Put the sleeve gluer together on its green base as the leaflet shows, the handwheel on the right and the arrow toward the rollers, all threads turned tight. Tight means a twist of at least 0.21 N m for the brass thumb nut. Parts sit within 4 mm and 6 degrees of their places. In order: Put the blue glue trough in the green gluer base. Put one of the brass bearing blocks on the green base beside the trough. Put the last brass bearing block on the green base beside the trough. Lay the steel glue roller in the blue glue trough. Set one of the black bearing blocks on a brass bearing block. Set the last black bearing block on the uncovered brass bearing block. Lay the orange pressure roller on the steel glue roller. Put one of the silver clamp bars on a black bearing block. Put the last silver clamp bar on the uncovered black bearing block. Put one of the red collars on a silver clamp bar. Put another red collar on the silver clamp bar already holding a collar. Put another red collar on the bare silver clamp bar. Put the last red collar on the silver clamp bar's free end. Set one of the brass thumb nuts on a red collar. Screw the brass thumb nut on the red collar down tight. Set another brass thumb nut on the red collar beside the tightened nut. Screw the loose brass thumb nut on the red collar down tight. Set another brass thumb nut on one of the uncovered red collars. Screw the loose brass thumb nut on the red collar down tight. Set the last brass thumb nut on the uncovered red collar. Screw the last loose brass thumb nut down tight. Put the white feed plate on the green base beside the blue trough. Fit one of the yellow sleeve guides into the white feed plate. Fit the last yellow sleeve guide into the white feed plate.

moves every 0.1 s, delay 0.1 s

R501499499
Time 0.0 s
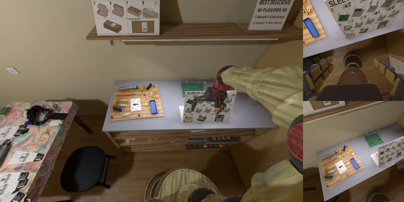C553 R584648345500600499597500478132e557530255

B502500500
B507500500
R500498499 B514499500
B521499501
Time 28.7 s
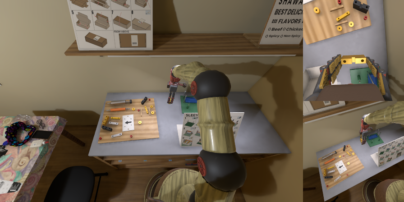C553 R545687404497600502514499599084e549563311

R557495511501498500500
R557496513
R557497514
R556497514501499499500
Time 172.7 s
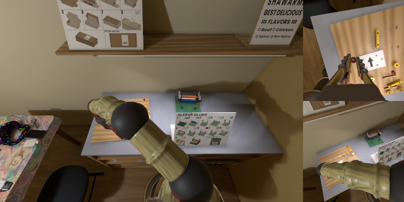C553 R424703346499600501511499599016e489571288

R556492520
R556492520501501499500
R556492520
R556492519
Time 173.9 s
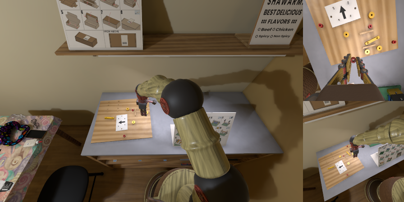C553 R491695372500600502512498599016e524558296

R556492520
R556492520
R556493520
R556493520501501499500
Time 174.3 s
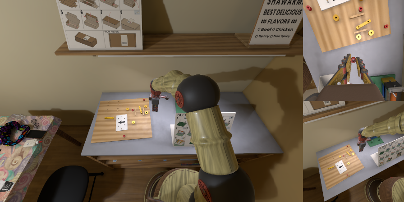C553 R513693380500600502513498599016e534557298

R556493520
R556493520
R556495520
R556497520501501499500
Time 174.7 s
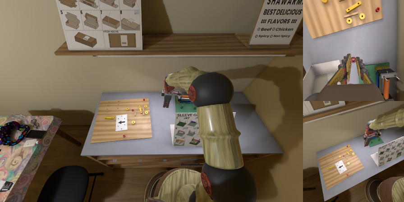C553 R535691389500600503514497599016e544557302

R556497520
R556497520
R556497520
R556498520501501499500
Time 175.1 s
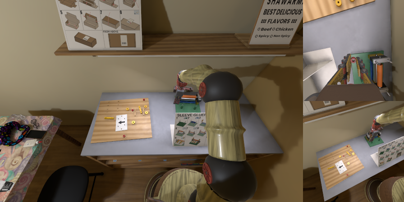C553 R558690397500600503514497599016e554561307

R556498520
R556498520
R555498519
R554497519501501499500
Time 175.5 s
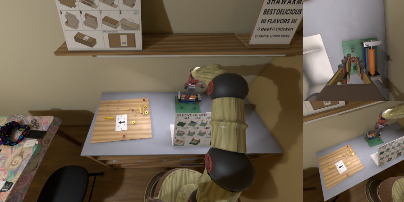C553 R580690405501600504515496599016e564567312

R551498518
R546498516
R540498514
R532498511
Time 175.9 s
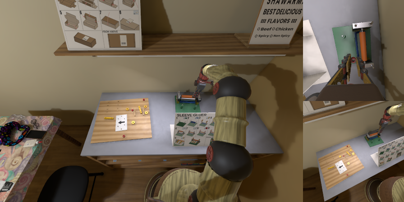C553 R601690413501600504516496599016e574575318

R525498508
R518498505
R512498503
R506498501
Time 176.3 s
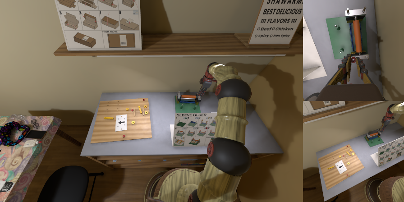C553 R612690417501600504516496599016e579580320

hold
R500498499
hold
hold
hold
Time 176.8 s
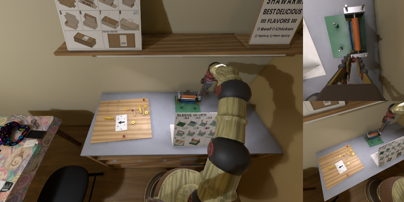C553 R613690418501600504516496599016e580581321

hold
R499498498
hold
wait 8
R504503498
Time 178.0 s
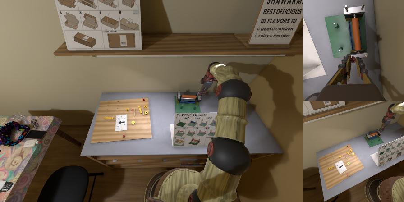C553 R613690418501600504516496599016e580581321

R508507497
R507509497501500500500
R503507499
R500506498
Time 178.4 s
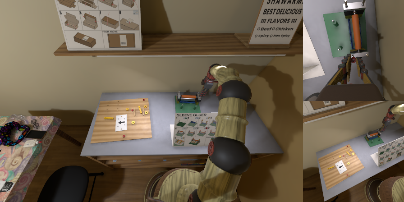C553 R615694417501600505516495599016e581582321

R499506498
R500507499
R500506499
R500504499
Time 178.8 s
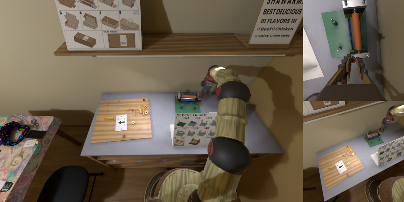C553 R615697418502600505516495599016e582584322

hold
hold
hold
R500498498
hold
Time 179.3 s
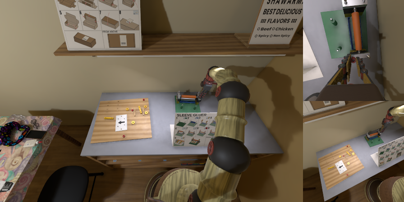C553 R615698417501600505516495599016e582584322

R499501497
R499505496
R499508496
R499510497499500500500
R499509498496500501500
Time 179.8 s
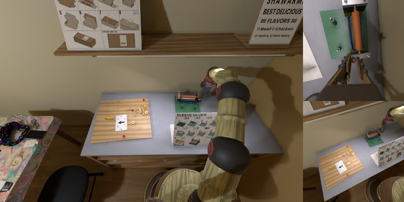C553 R615699417502600506516494599016e582584322

R499507500495500502500
R500507500496500502500
R500506499
hold
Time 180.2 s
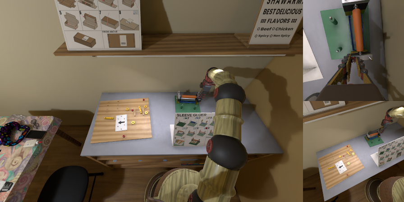C553 R615703417500600500516500599016e583590325

R499500498500500500500
hold
hold
R500500499500500500511
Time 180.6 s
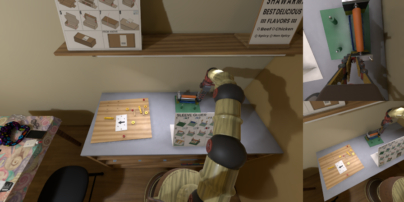C553 R615704418500600500516500599016e583591326

hold
hold
hold
hold
hold
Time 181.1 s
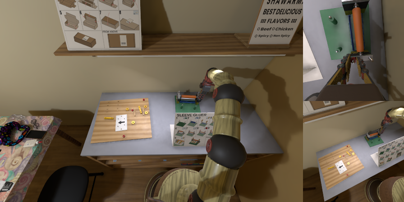C553 R615704418500600500516500599023e583591326

hold
hold
R500486498
R499473498
R497464498
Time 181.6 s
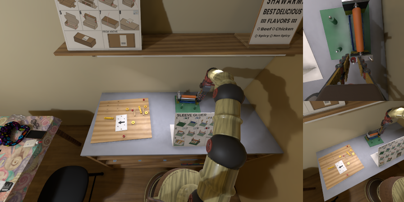C553 R615703417500600500516500599028e583590325

R493467496500500500508
R485477494
R475486490
R462495484
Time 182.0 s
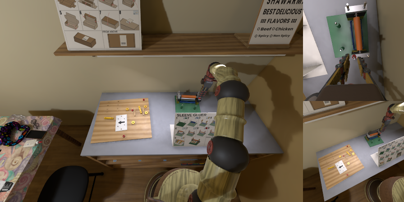C553 R613691417500600500516500599028e580583322

R453497480
R446498478
R445498478
R444498477500500501500
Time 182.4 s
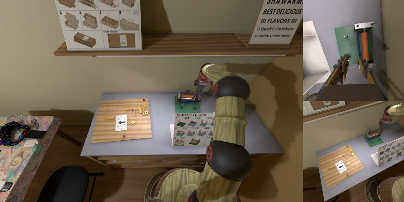C553 R595690410501600500516500599036e571573317

R445499477
R445499477
R446499477
R445499477
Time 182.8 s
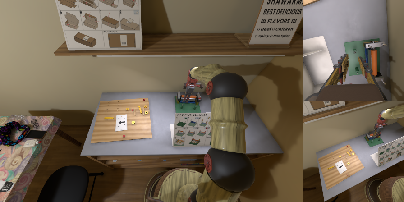C553 R572690401500600501516499599036e560565311

R445500476
R446501476
R447502475
R448504473
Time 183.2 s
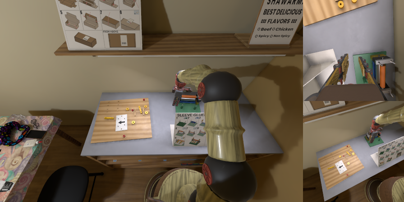C553 R550690392501600501516499599036e550559305

R448505473
R448507472
R449508471
R449509471
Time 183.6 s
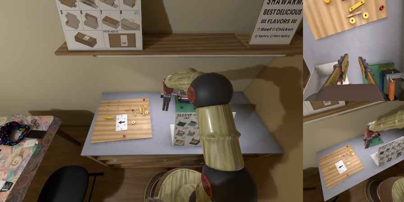C553 R528693382501600500516499599036e541557300

R450510470
R450511470
R450510470
R450511469
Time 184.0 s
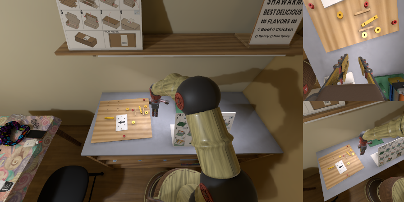C553 R508698371501600501516499599036e531556296

R450510470
R450510470
R450510471
R450511470
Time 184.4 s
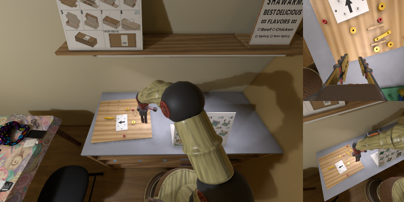C553 R487703359501600501516499599036e521557292

R450510470
R452510471
R454509473
R459509475
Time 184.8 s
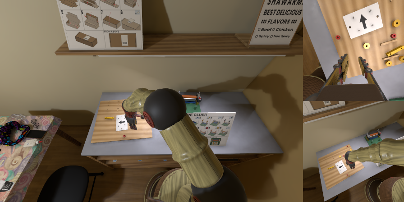C553 R467707347501600501516499599036e510560289

R464506479
R472505482499500502500
R477503486
R484502490
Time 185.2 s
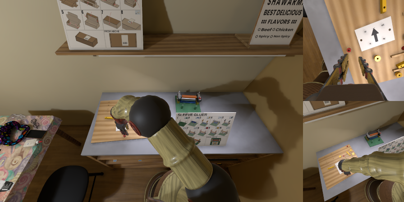C553 R452711339501600500516500599036e502564286

R489501493
R495500496
hold
hold
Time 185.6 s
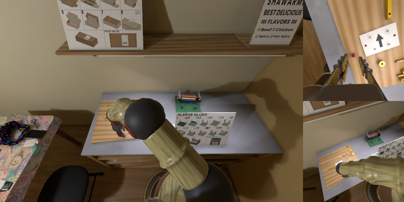C553 R447712336500600500516500599036e499565285

hold
hold
hold
R502498499
hold
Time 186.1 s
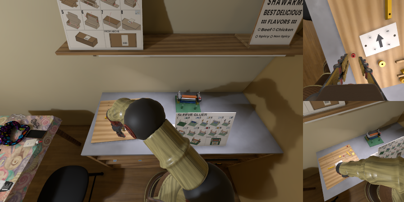C553 R447712336500600500516500599036e499565285

hold
hold
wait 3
R500508498
R500519498
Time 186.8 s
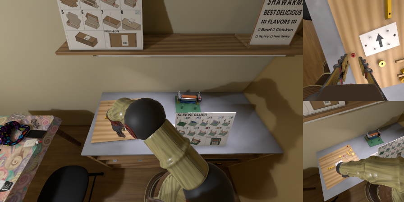C553 R447712336500600500516500599036e499565285

R501526498
R500524499
R500518499
R501512498
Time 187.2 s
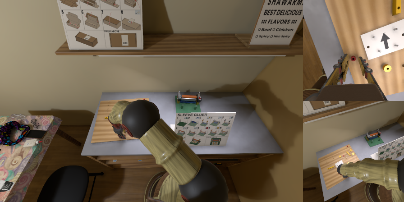C553 R447723336500600500516500599036e496571288

R501505499
hold
hold
R501498499500500500464
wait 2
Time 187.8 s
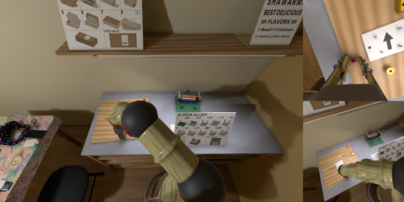C553 R447726336500600500516500599036e494573289

hold
hold
hold
hold
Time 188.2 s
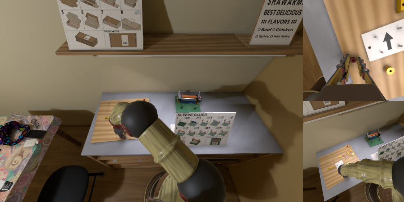C553 R447726336500600500516500599019e494573289

hold
hold
hold
R501486499
